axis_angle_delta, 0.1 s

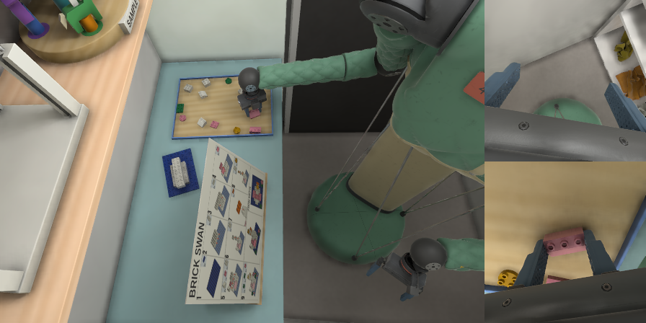R 89 -629 24, 0 0 -100, -88 48 0, 46. L 361 144 -11, 50 0 -86, 0 -100 0, 110. Base. Camera 595 -147 1049, -26 -33 -91, -62 77 -11

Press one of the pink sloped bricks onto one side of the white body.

right position: 0.3 -0.1 1.5; rotation: 0.00 0.00 1.00 1.5; gripper: 3.6
left position: 0.0 0.0 0.0; rotation: 1.00 0.03 0.01 0.1
base: 0.0 0.0 0.0
